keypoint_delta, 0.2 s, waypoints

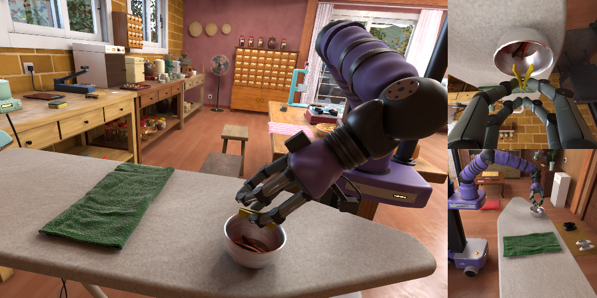R 61 222 337, -69 71 17, -24 0 -97, 12, tips 18 -13 147, 18 16 147, -18 6 146, -18 -6 146. Camera 1201, 3 36 93, 100 -8 0

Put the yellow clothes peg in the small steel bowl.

R500505500497501488503501512t500505498i500493498m500496499r500504499
